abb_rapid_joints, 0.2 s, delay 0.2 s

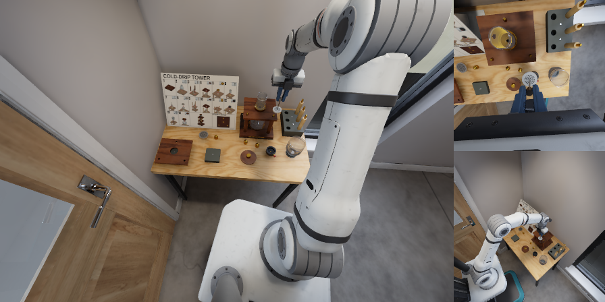R joints -11 30 94 0 56 0, 608 106 327, 0 -1 -100, 19 -98 1, 12. Torso joints 548. Camera -11 169 844, 50 14 -85, 27 -96 0
MoveAbsJ [-11.0,29.9,94.3,-0.3,56.0,0.1], vmax, fine, tool0;
g_MoveTo 12.1;
Set_torso [548.5];

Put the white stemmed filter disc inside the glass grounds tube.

MoveAbsJ [-15.1,40.4,73.8,-0.1,65.9,4.0], vmax, fine, tool0;
g_MoveTo 9.8;
